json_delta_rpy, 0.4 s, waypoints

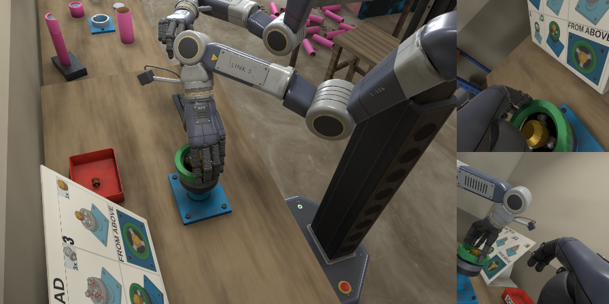R 397 -294 206, 30 69 -65, 42 52 74, 54, tips 15 12 125, 24 81 125, 6 82 125, -10 40 66, -22 39 59. L 432 -8 138, 0 0 -100, -10 -100 0, 96, tips 14 12 123, 22 -106 124, 4 -106 125, -13 -102 122, -27 -96 106. Base. Camera 578 496 761, -26 -61 -75, -94 33 6

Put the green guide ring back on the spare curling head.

{"right": {"position": {"x": -0.2, "y": 0.2, "z": 0.2}, "thumb": {"thumb_x": -0.4, "thumb_y": -0.7, "thumb_z": 0.3}, "index": {"index_x": 0.0, "index_y": 0.2, "index_z": 0.0}, "ring": {"ring_x": 0.0, "ring_y": 0.0, "ring_z": 0.1}, "little": {"little_x": 0.2, "little_y": 0.0, "little_z": 0.0}}, "left": {"position": {"x": 0.7, "y": 0.9, "z": -1.0}, "rotation": {"roll": 0.0, "pitch": 0.0, "yaw": 0.4}, "grip": 0.92, "thumb": {"thumb_x": -0.2, "thumb_y": -46.0, "thumb_z": 3.1}, "index": {"index_x": -1.2, "index_y": 25.3, "index_z": 5.2}, "middle": {"middle_x": 0.8, "middle_y": 14.0, "middle_z": 1.0}, "ring": {"ring_x": 0.8, "ring_y": 6.0, "ring_z": 1.0}, "little": {"little_x": -0.7, "little_y": -2.7, "little_z": -1.8}}, "base": {"forward": 0.1, "left": 0.0, "turn_left": 0.0}}
